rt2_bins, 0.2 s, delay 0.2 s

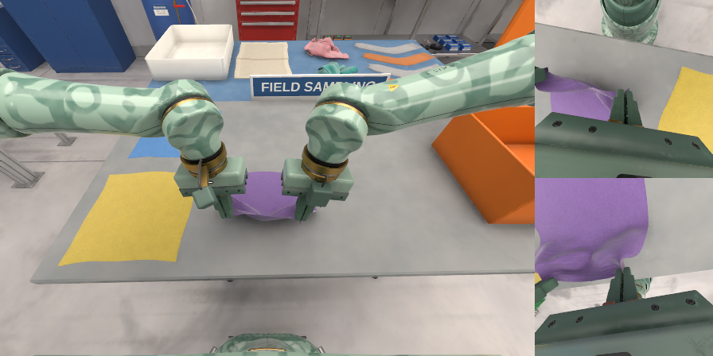R 369 -69 90, -14 14 -98, -2 -99 -14, 2. L 374 82 91, -15 -11 -98, 2 99 -12, 2. Base. Head 0 52. Camera 161 0 468, 62 0 -78, 0 -100 0

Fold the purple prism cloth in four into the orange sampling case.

0 148 127 131 128 142 131 255 148 127 132 128 141 126 243 128 128 128 128 128
